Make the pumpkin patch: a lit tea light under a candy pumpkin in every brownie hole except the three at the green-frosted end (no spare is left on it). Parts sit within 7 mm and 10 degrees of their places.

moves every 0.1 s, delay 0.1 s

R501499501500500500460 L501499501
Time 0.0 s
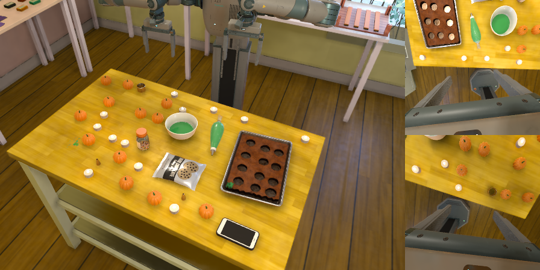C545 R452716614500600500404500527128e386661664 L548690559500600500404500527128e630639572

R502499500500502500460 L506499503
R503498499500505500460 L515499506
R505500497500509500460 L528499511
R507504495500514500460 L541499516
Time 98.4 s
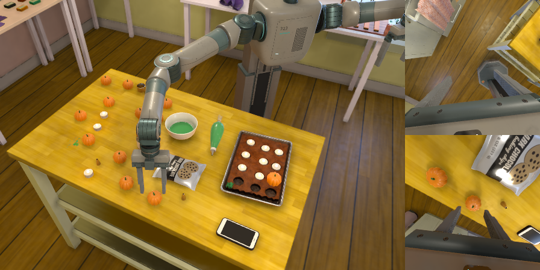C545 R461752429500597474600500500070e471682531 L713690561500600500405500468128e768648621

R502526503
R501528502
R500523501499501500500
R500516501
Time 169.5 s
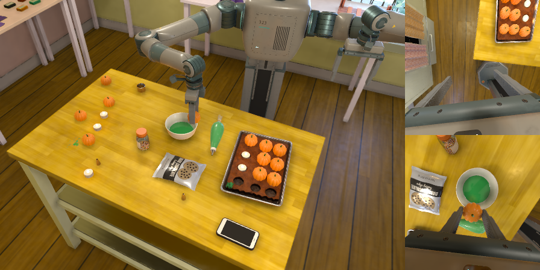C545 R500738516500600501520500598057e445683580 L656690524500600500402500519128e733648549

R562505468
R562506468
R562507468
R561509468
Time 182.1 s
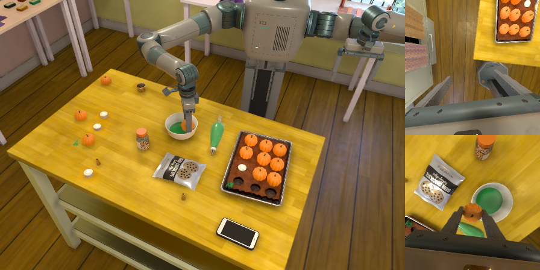C545 R496741504500600500482500598056e450683574 L656690524500600500402500519128e733648549

R560503461500494500500
R559504462499494500500
R559505462499494500500
R559506462499494500500
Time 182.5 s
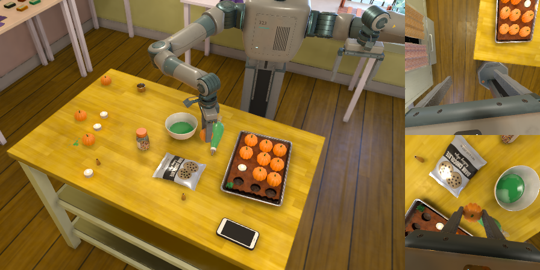C545 R514742492500600501476499597056e461684562 L656690524500600500402500519128e733648549

R559507462499494500500
R558509462499495500500
R557512463499495500500
R552515466499495500500
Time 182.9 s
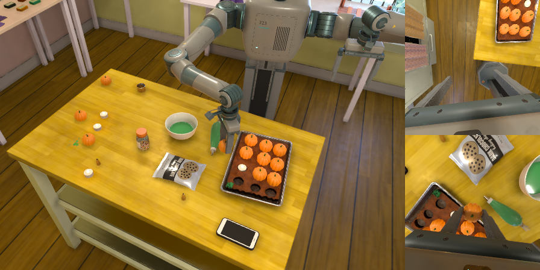C545 R534745479500600501470499595056e479685548 L656690524500600500402500519128e733648549

R546517471499495500500
R534519479
R521519487499498499500
R510513494
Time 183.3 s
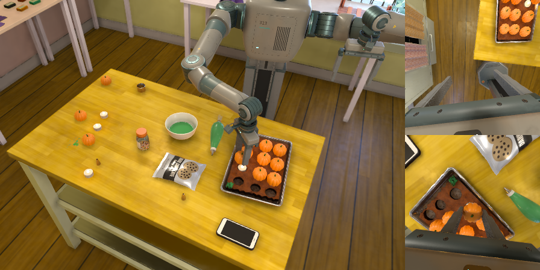C545 R549751470499600501465499594056e498686539 L657690524500600500402500519128e733648549

hold
hold
R500500501
hold
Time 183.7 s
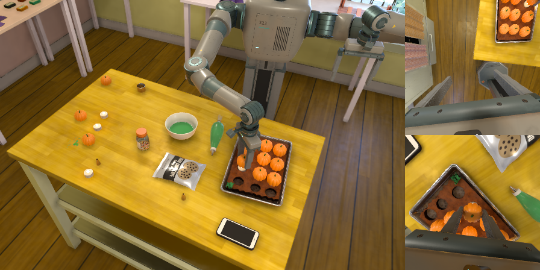C545 R550754468500600500465500594056e501688538 L656690524500600500402500519128e733648549

hold
R498506502
R497513502
R497518502
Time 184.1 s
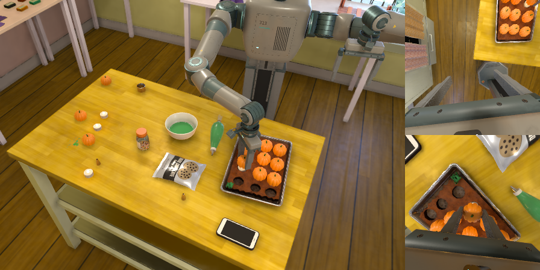C545 R550755468500600500465500594056e501688538 L657690524500600500402500519128e733648549

R498516502499500501500
R499511502
R499507502
hold
